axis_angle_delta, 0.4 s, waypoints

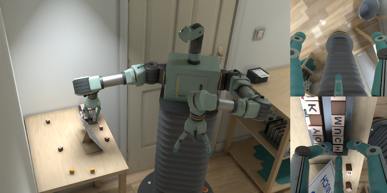R -29 -576 38, 4 -3 -100, 6 100 -3, 37, tips 0 -25 146, 24 14 147, -23 13 147. L 486 21 358, 0 0 -100, 50 -87 0, 142, tips 0 82 147, 71 -41 147, -71 -41 147. Base. Camera 1628 -70 1361, -82 -9 -56, -13 99 4

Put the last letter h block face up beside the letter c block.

right position: 0.1 -0.2 -0.1; rotation: -0.78 -0.52 0.34 0.1; gripper: 3.2; thumb: 0.0 0.6 0.4; index: -0.3 -0.2 0.0; middle: 0.0 0.0 0.0
left position: 0.0 -0.1 0.0
base: 0.0 0.0 0.0
